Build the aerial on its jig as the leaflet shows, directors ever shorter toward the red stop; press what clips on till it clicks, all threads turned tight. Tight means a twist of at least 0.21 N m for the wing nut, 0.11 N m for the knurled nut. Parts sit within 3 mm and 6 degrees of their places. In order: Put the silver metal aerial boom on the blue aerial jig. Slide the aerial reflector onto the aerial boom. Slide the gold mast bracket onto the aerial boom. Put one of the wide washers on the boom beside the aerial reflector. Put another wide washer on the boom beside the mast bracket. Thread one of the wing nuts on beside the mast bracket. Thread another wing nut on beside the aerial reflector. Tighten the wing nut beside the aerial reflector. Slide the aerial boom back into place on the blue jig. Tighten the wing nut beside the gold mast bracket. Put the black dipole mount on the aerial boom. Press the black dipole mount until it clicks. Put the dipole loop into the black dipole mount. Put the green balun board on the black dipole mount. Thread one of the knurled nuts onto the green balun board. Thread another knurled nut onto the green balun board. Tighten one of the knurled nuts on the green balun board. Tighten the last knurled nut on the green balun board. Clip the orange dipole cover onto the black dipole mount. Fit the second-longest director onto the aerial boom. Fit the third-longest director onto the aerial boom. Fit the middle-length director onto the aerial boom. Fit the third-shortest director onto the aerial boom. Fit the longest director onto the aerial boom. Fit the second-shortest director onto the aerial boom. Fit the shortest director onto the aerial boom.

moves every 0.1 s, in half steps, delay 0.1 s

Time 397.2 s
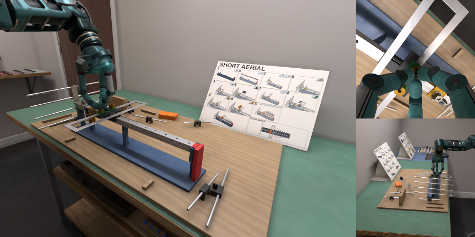C522 R443542375499600500405499531006t500489653i510506653m490506653e413482318

R501500497502376499500
R502500499500378500500
R500502500500378500500
R502500499502390499500
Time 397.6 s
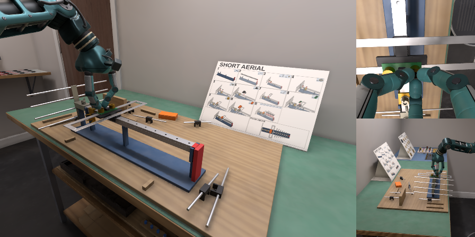C522 R443542375499600499422499437006t500489653i510506652m490506653e411492301

R502500499503434498500
R502500499502476499500
hold
hold
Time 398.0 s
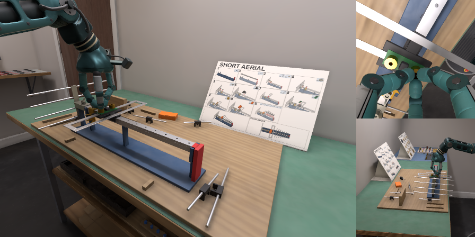C522 R443542375501600500444500417006t500489653i510506652m490506653e412493298

R500508500
R500516500501508502500
R499514498499546503500
R499510498498586501500
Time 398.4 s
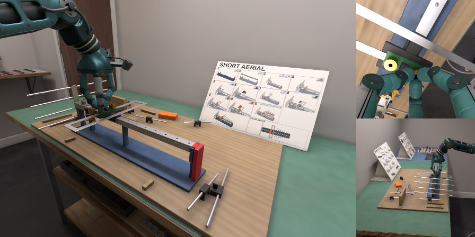C522 R443543374499600500434500425006t500489653i510506652m491505652e412493299

R500510500497612499500
R501510502497624499500
R500510500499626498500i499500501
R500510500499626498500
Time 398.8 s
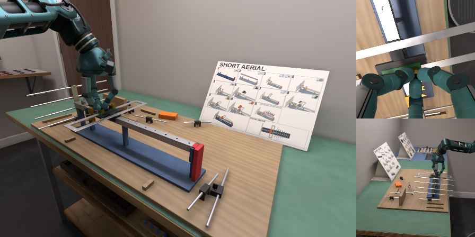C522 R443543375499600500401499487005t500489653i510506652m491505652e411489306

R500510500497626499500
R501510502498624501500
R500502500497588499500
R500494500497536499500
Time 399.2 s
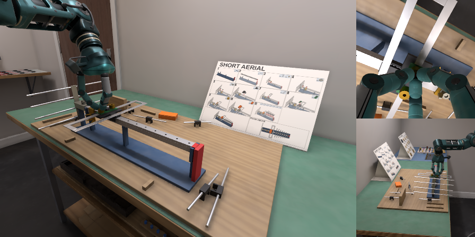C522 R443543375500600501428500570005t500489653i509505653m491505652e415477323

R501494502498470501500
R500496500498414501500
R500498496500384500500i500500499
R500498496502376499500
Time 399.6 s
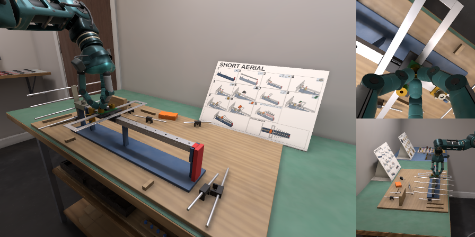C522 R443542375499600500405499530006t500489653i509505653m490506653e412483316

R501500497502374499500
R502500499500376500500
R502500499500378500500
R500500500502382499500
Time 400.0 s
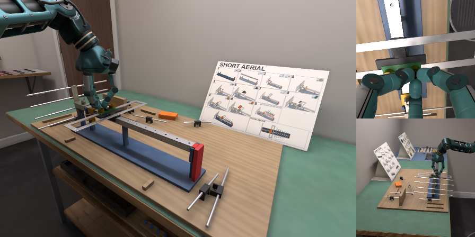C522 R443542375499600499411499454006t500489653i509505652m490506653e411490305

R500506500503414498500
R500514500
R500516500501522502500
R499512498499576503500
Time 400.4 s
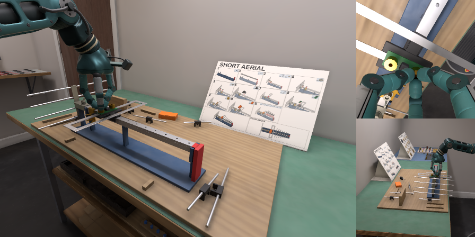C522 R443543375500600500438501422006t500489653i510506652m491505652e412493298

R500512500498608501500
R500510500498622501500
R500510500497626499500
R500510500497628499500
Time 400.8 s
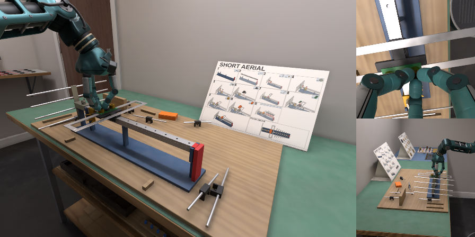C522 R443543375499600501402499480005t500489653i510506652m491505652e411490305

R500510500497628499500
R500510500497628499500i499500501
R502504499497602499500
R502496499497554499500m498501502
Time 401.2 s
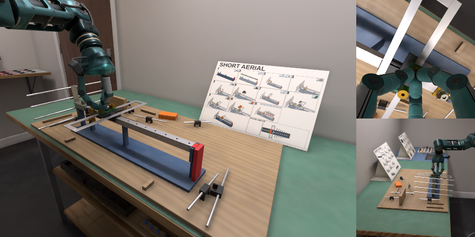C522 R443543375500600501422499563005t500489653i509505652m492505652e414480320

R500494500497490499500
R500494500498430501500
R498496497500392500500m500500499
R500498496500378500500
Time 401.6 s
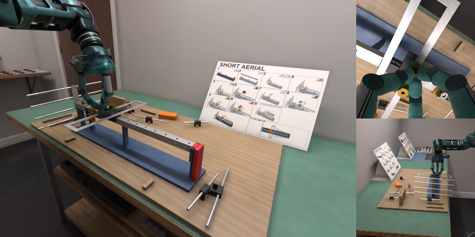C522 R443542375499600500407499536006t500489653i510506653m490506653e413482317

R500500496499374498500i500500499m501500499
R502500499502374499500
R502500499502376499500
R502500499500380500500
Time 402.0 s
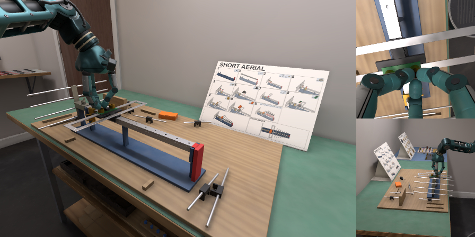C522 R443542375500600499414499449005t500489653i509505652m490506652e411491303

R500504500502404499500
R500512500503448501500
R501516497501504502500
R500512500499560503500
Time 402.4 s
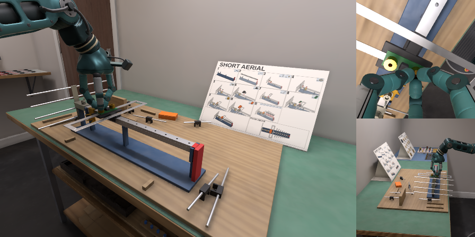C522 R443543375500600500443500418006t500489653i510506652m491505652e412493298

R500510500498600501500
R500510500498620501500
R500510500499626498500m500500501
R500510500499628498500
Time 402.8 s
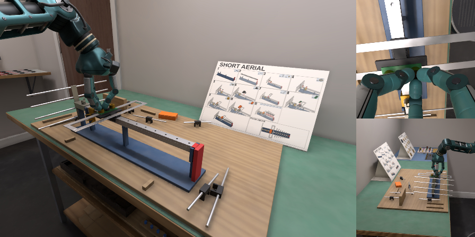C522 R443543375499600501404499473005t500489653i510506652m491505652e411490304

R500510500497628499500
R500510500497628499500i500500501
R500508500497612499500
R502498499496568500500m498501502
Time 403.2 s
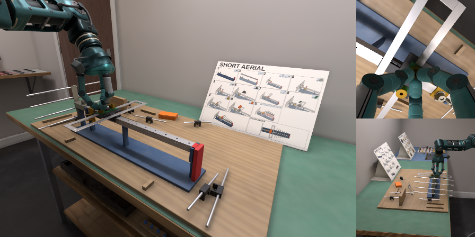C522 R443543375500600501423499564005t500489653i509505652m492505652e415478322

R502494499496512500500
R500494500497448499500
R499496498500400500500
R500496496500378500500i499500499m500500499
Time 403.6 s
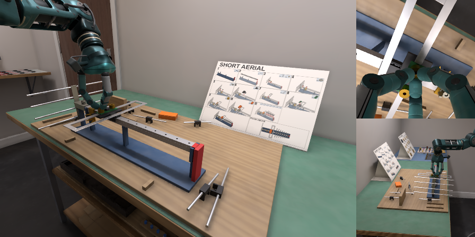C522 R443543375499600500409500542006t500489653i510506653m490506654e413482318

R500498496500376500500
R501500497502376499500
R502502499502376499500
R500502500500378500500
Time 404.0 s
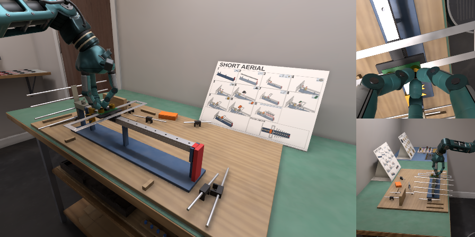C522 R443542375500600499410499455005t500489653i509505652m490506652e411491303

R500500500500392500500
R502498499503434501500
R502500499503474501500
hold
